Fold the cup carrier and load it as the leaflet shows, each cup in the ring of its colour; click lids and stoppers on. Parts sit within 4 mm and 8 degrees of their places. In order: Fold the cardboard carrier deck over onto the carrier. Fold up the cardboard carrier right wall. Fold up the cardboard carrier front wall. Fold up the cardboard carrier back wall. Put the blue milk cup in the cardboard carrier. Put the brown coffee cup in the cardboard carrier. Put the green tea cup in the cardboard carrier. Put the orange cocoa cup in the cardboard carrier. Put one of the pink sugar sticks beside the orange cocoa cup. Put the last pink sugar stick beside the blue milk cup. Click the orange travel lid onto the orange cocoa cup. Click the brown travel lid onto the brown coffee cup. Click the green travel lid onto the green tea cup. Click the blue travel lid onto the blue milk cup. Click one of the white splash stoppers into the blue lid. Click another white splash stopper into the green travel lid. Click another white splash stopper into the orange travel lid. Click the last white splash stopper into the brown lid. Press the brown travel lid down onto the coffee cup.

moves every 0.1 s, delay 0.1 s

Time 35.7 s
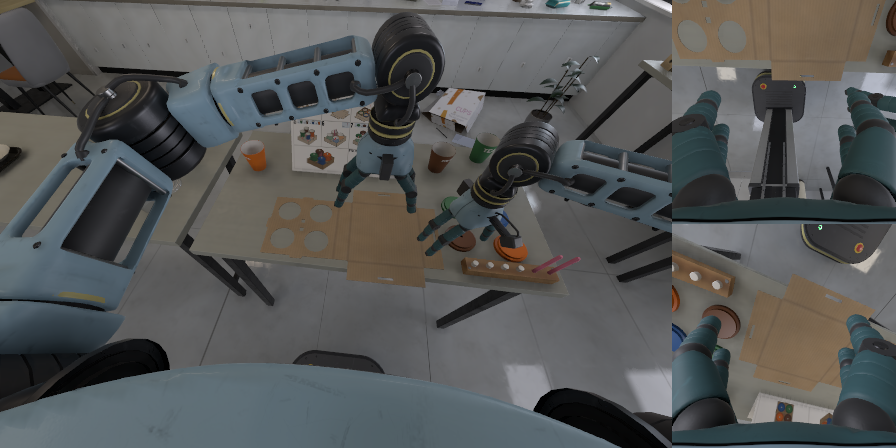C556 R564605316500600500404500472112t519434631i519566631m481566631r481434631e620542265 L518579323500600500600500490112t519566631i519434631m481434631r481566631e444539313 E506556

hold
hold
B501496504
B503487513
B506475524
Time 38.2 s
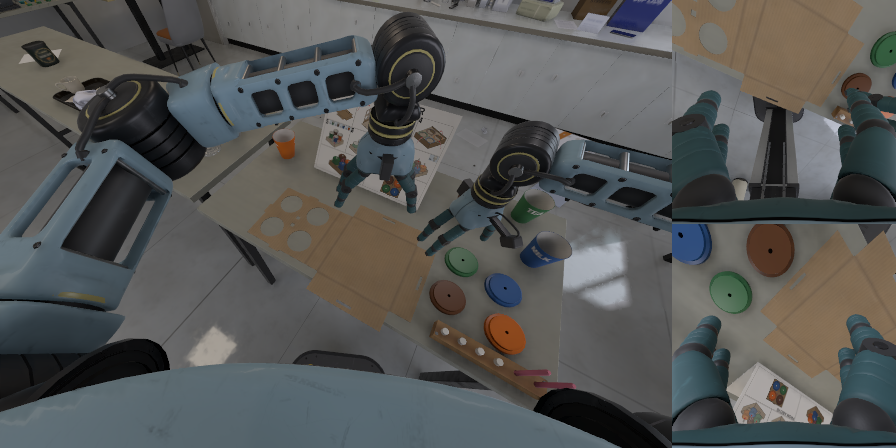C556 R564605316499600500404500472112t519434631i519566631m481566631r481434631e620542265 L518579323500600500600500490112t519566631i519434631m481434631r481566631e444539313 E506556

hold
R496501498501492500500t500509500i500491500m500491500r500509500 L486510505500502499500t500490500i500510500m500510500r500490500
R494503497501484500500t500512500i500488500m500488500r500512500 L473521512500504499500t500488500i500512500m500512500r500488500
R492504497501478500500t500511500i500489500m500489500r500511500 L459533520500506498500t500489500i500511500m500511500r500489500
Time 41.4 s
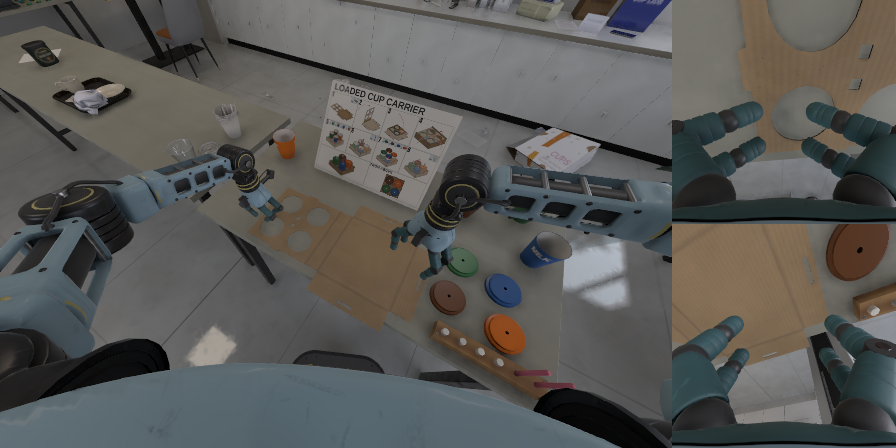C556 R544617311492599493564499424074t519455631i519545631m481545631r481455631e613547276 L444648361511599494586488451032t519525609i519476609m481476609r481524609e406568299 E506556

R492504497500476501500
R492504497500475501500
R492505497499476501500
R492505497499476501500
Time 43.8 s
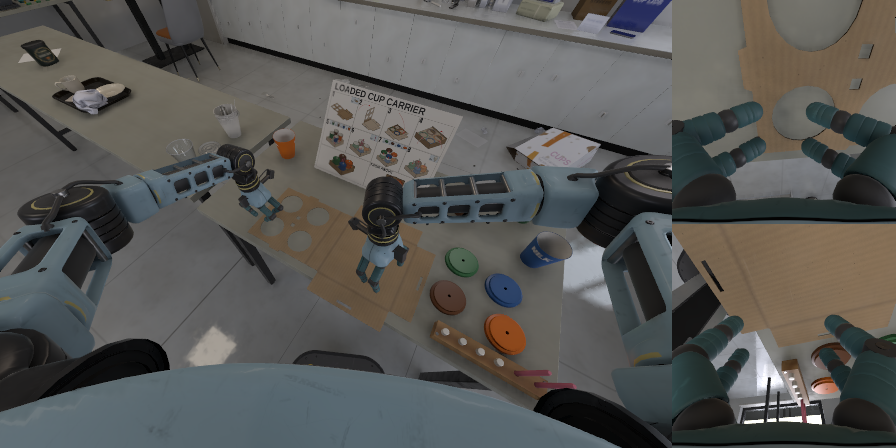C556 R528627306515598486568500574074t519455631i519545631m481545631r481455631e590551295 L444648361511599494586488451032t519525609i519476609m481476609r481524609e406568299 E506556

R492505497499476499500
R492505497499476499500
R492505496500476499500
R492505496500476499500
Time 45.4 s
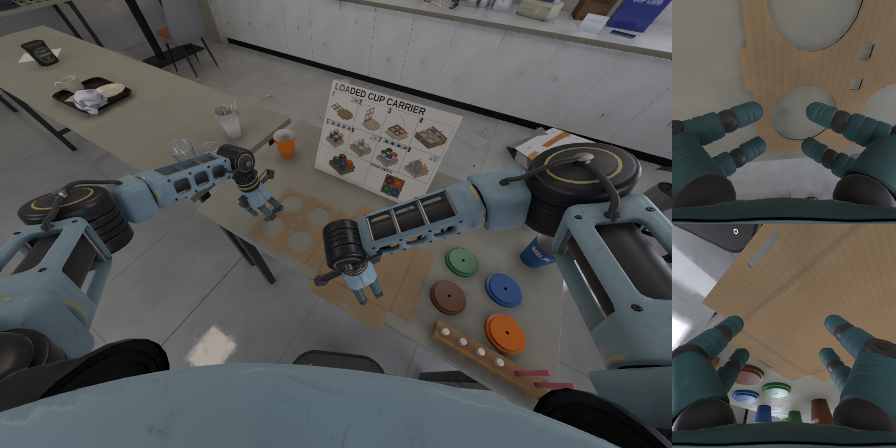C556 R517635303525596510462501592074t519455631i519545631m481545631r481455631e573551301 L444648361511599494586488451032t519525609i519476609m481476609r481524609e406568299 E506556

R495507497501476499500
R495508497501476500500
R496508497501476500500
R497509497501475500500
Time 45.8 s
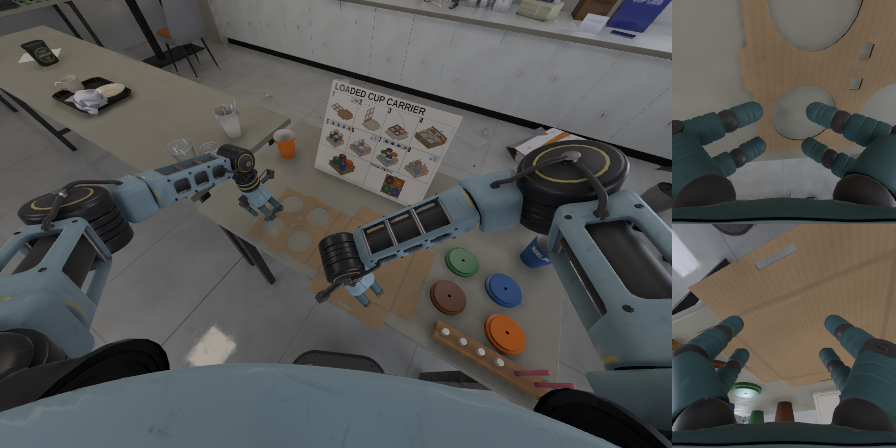C556 R515637303522596517437500578074t519455631i519545631m481545631r481455631e571551301 L444648361511599494586488451032t519525609i519476609m481476609r481524609e406568299 E506556

R499509498501476499500
R500512498501478499500
R501514498501482499500
R501511498500488500500
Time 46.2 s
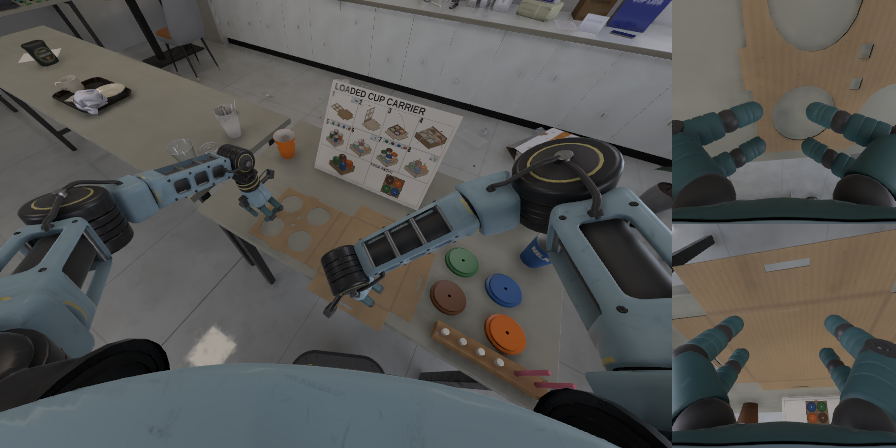C556 R514641302517596524418500558074t519455631i519545631m481545631r481455631e569550301 L444648361511599494586488451032t519525609i519476609m481476609r481524609e406568299 E506556

hold
hold
hold
hold
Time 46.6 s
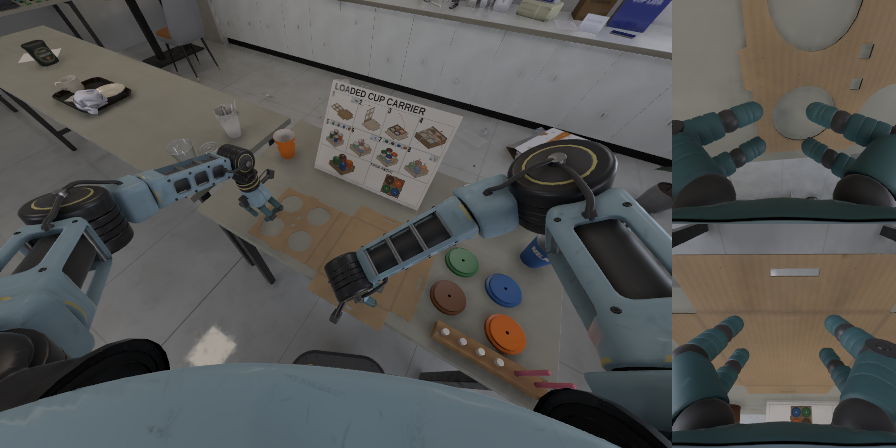C556 R514644302515596525413500549074t519455631i519545631m481545631r481455631e569551301 L444648361511599494586488451032t519525609i519476609m481476609r481524609e406568299 E506556

hold
hold
R502500499 L501498498
hold
hold
L501499498
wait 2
R501506500
R501512501 L501499499
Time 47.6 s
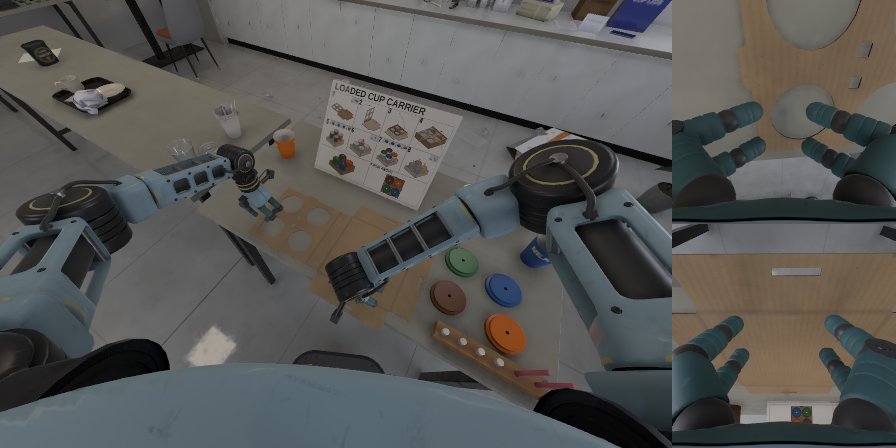C556 R514644302515596525413500549074t519455631i519545631m481545631r481455631e570551301 L444648361511599494586488451032t519525609i519476609m481476609r481524609e406568299 E506556

R501516500
R501514500
R500512499
R501509499
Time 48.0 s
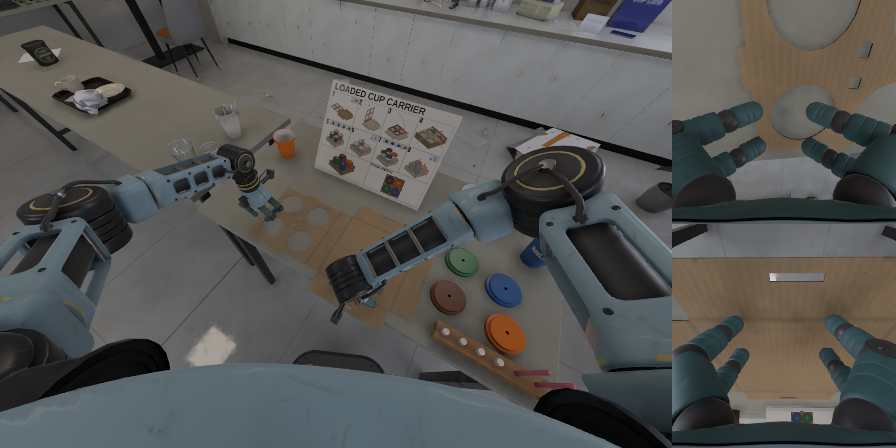C556 R514648302515596525413501549074t519455631i519545631m481545631r481455631e568554301 L444648361511599494586488451032t519525609i519476609m481476609r481524609e406568299 E506556

R500506500
R499505501
R495505504
R492505508
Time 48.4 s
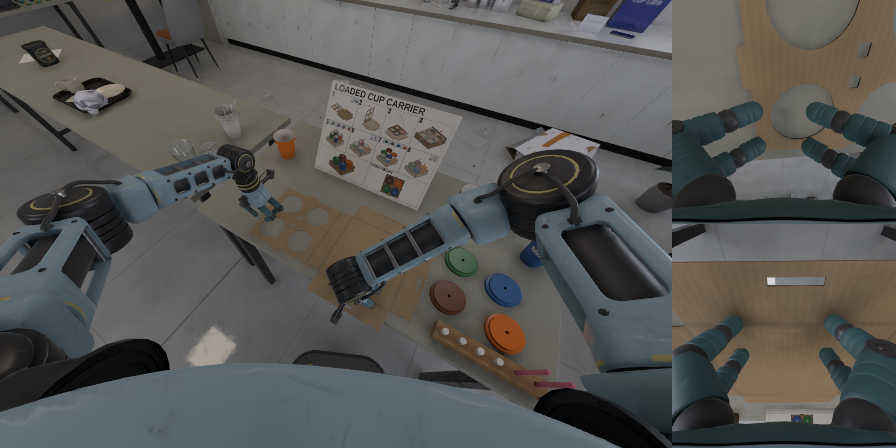C556 R513649303514596525413500549074t518455631i519544631m481545631r481455631e568555301 L444648361511599494586488451032t519525609i519476609m481476609r481524609e406568299 E506556

R487505512t500501501
R484505516t500502501i500506501
R481505519t500503501i500510501
R481505520t500505501i500513502
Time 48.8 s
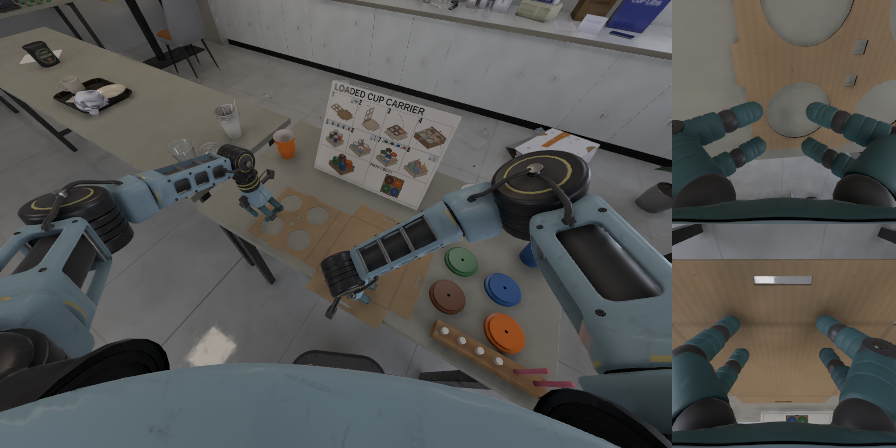C556 R510650306514596525413500549069t518452631i519536630m481545631r481455631e565555302 L444648361511599494586488451032t519525609i519476609m481476609r481524609e406568300 E506556

R482505519i500506501m500494500r500506500
R484505517t500509500i500498501m500487500r500513500
R487505514t500513500i500492500m500481499r500519499
R490505511t500511500i500498501m500487499r500512499
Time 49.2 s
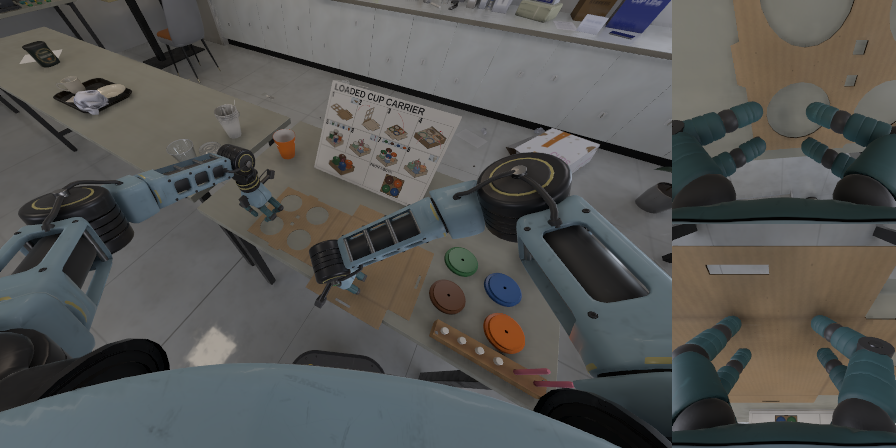C556 R504649312514596525413500548062t518453631i519531630m481540631r481460631e561556302 L444648361511599494586488451032t519525609i519476609m481476609r481524609e406568300 E506556

Rt500507500i500506502m500498500r500502500
Rt500503500i500513502m500506500r500494500
Rt500501501i500515503m500509501r500492501
Rt500499500i500517502m500508500r500492500
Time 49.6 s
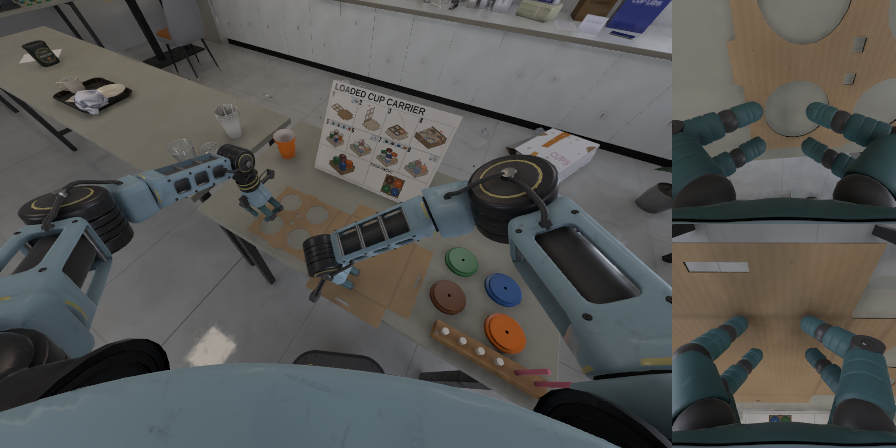C556 R502650314515596524413501549048t518459631i519523629m481531631r481468631e559557302 L444648361511599494586488451032t519525609i519476609m481476609r481524609e406568300 E506556

Ri500516502m500506500r500494500
Rt500498500i500516502m500505500r500495500
R501503501i500516502m500504500r500496500
R501500501
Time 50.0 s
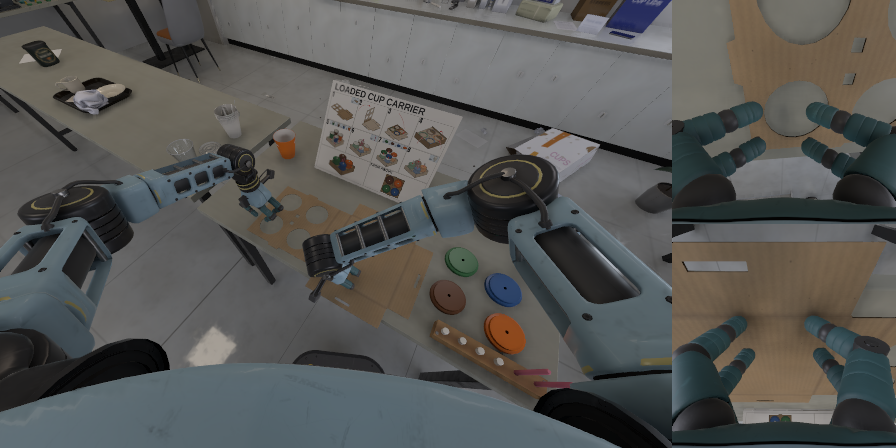C556 R501650314515596525413501549053t518458631i519527629m481539631r481461631e559557302 L444648361511599494586488451032t519525609i519476609m481476609r481524609e406568300 E506556

R500496499t500498500i500515502m500502500r500498500
R498492495
R493490485t500498500i500510500m500504500r500496500 L503500496
R487491471t500498500 L507502491
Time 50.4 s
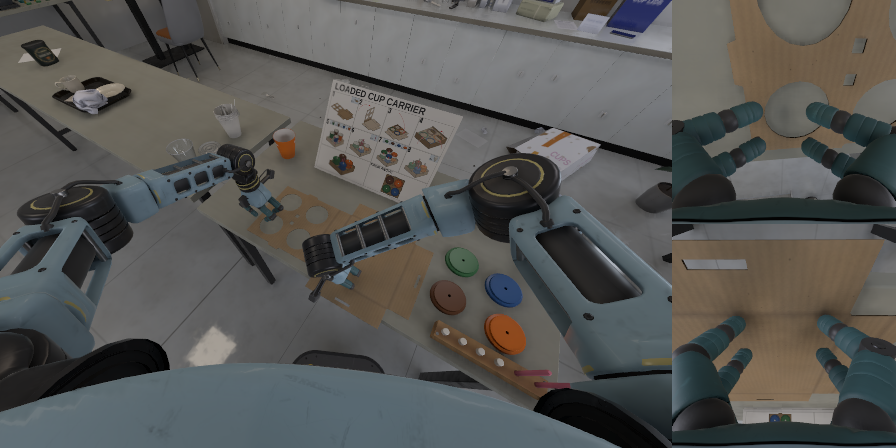C556 R501649314515596525413501549068t518457631i519540631m481542631r481458631e559556301 L444648361511599494586488451032t519525609i519476609m481476609r481524609e406568299 E506556

R483495462i500503500 L511504487
R481500460m500501500r500499500 L513507486
R483504467 L512510488
R488508477 L510513490
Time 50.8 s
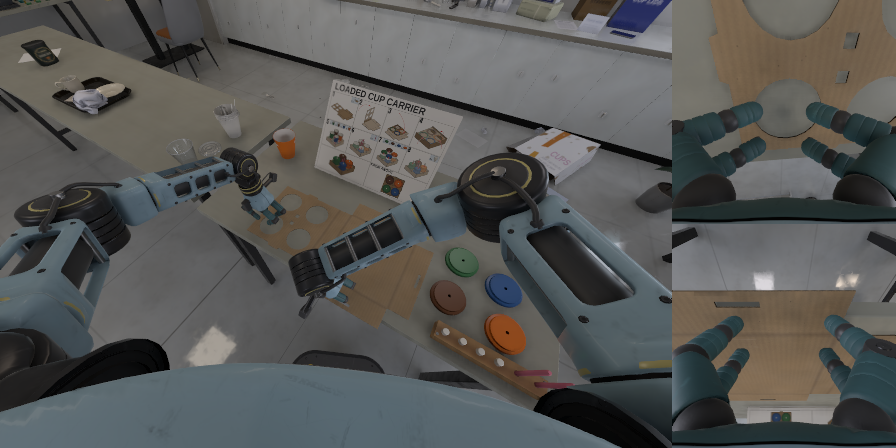C556 R496647304515596526413500549074t518455631i519545631m481545631r481455631e554556301 L447650358511599494586488451032t519525609i519476609m481476609r481524609e405569298 E506556

R494511487 L507514493
R499512495 L504515496
R501510500 L500513499
R503506503 L496508501
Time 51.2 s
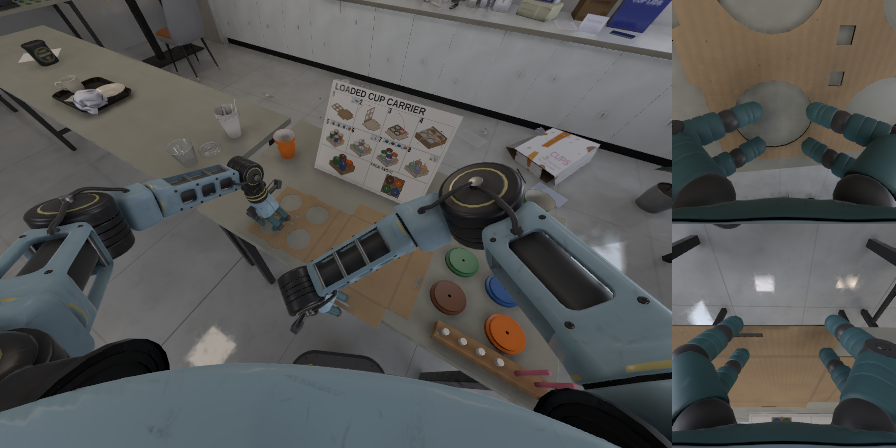C556 R493650298515596525413501549074t518455631i519545631m481545631r481455631e549559300 L449654356511599494586488451032t519525609i519476609m481476609r481524609e407571298 E506556

R503502504 L493504503
R503501503 L492502504
R502500502 L491501505
R502500502 L490501506
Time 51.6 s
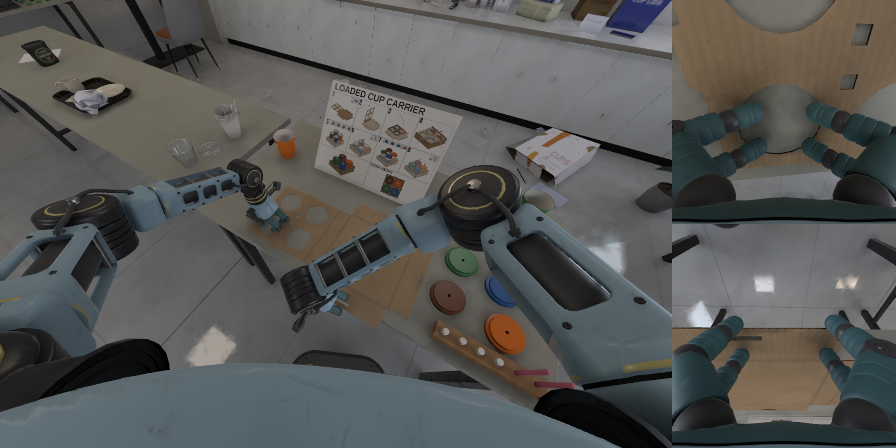C556 R494651299515596525413500549074t518455631i519545631m481545631r481455631e550560300 L447656357511599494586488451031t519525609i519477608m481477608r481524609e407572298 E506556

R502500502 L488501508i500498502m500497502
R502500502 L486501511i500497502
R502500502 L484501513
R503499503 L482501514m500496502
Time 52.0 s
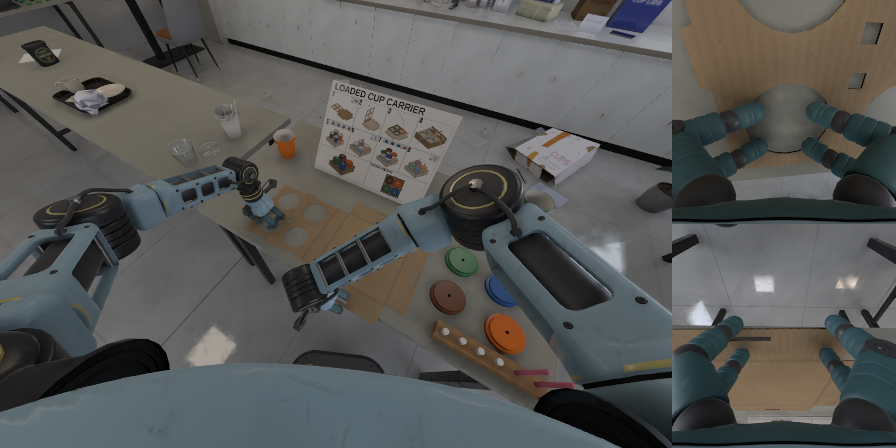C556 R494651300515596525413500549075t518455631i519545631m481545631r481455631e550560300 L444656360511599494586488451031t519525609i519478608m481477608r481524609e408572299 E506556

R503499503 L482501514i500496503m500496503
R502500503 L483501513
R502500502 L486501510i500495503m500495503
L489501507
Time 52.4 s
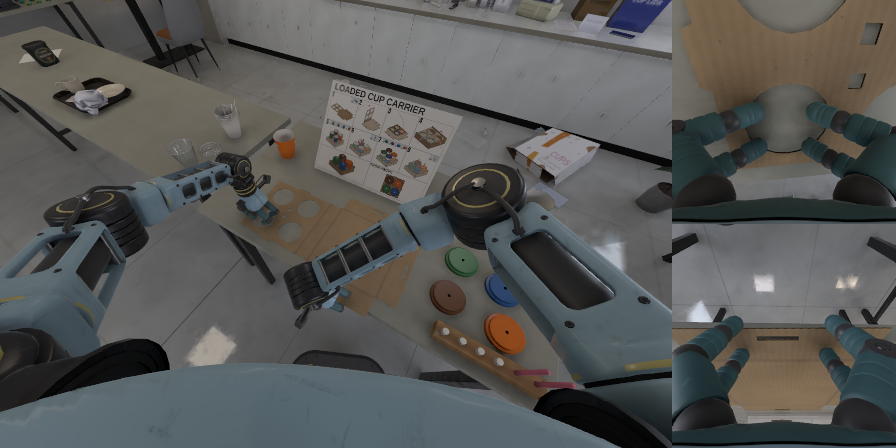C556 R495651301515596525413500549075t518455631i519545631m481545631r481455631e551559301 L438656364511599494586488451031t519525609i519477608m481477608r481524609e410572300 E506556

L493501504m500495503
Li500495503
hold
Li500495503m500495503
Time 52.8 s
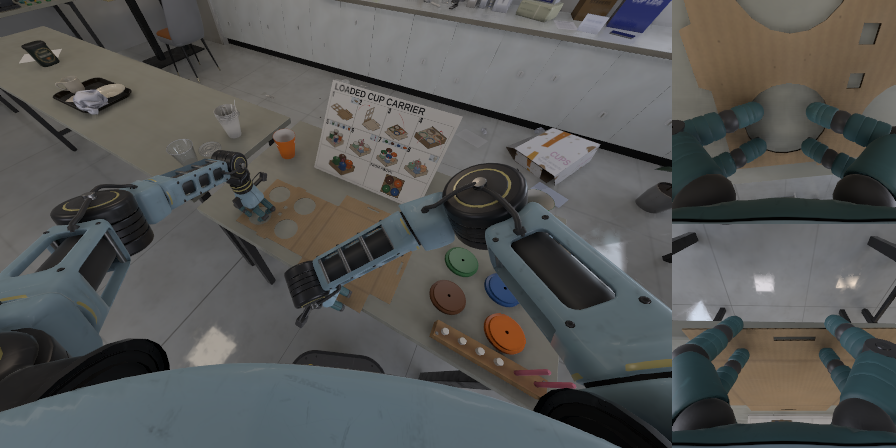C556 R495651302515596525413500549075t518455631i519545631m481545631r481455631e551559301 L435656366510599494586488451032t519525609i519477609m481476609r481524609e412572301 E506556

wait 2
R499500499 L501500499
R499500498 L503498498500499500500
R499501498 L506494497
L508489495i500496502
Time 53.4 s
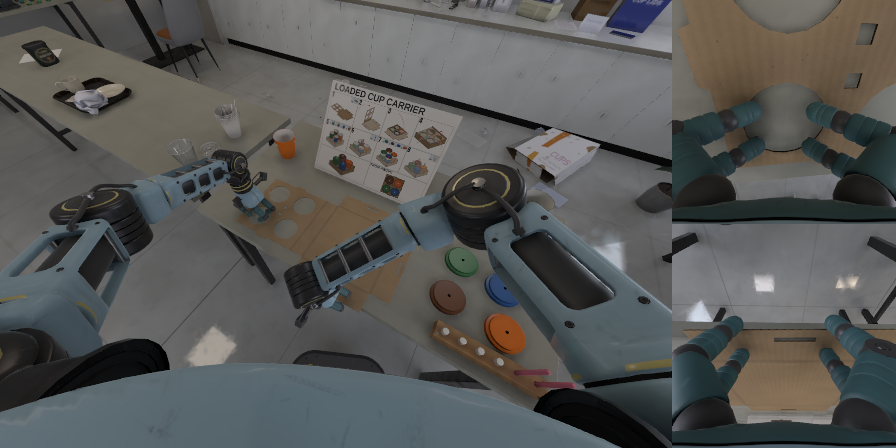C556 R495651301515596525413500549075t518455631i519545631m481545631r481455631e551559301 L436656366510599495587488451034t519525609i519475610m481474610r481524609e411572301 E506556

R500501499 L512485492
R501502499 L516482489i500502499m500502499
R501504499 L518484488i500503498m500503498
R501506499500499500500 L518487489
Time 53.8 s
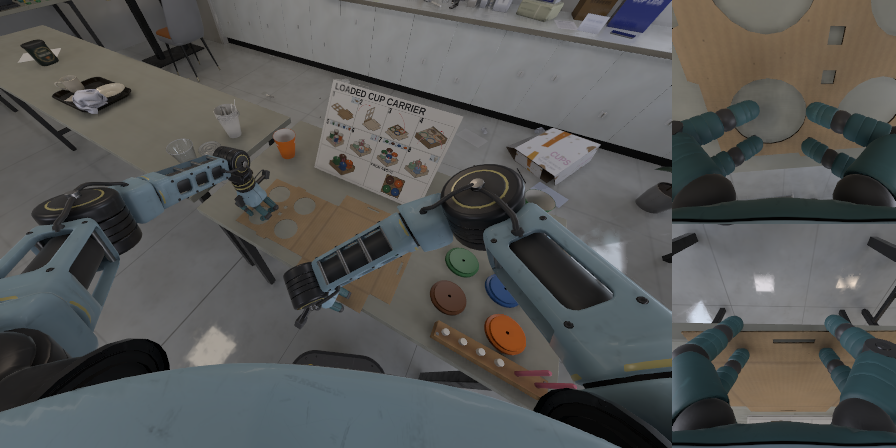C556 R495652301515596525413500549075t518455631i519545631m481545631r481455631e551560300 L440651364510599495587489452035t519525609i519473611m481473611r481524609e409570300 E506556

R501507499 L515491491
R501509499 L511495494i500501499m500501499
L507498496
hold
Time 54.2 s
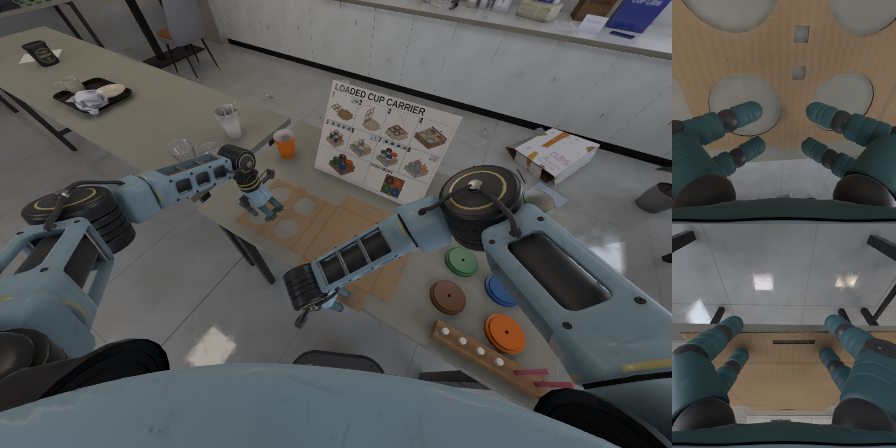C556 R494652302515595527413500549075t518455631i519545631m481545630r481455630e550560301 L444649362510599495587489452033t519525609i519476609m481476609r481524609e407569300 E506556

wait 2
Rm500501501
Rr500501501
Rm500501502
Rr500501502
L500499501
hold
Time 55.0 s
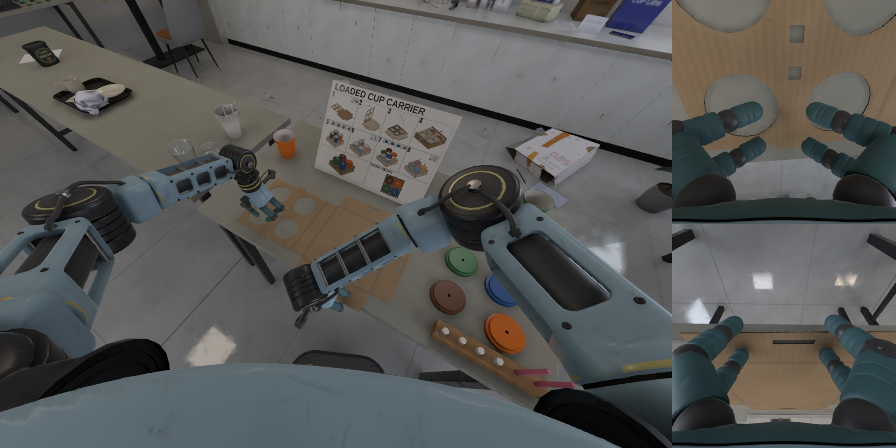C556 R494652302515595527413500549075t518455631i519545631m481545631r481455631e550560301 L445649361510599495587488452033t519525609i519476609m481476609r481524609e407569300 E506556

hold
L501500500
Rm500502501
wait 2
L502510499
L503519498
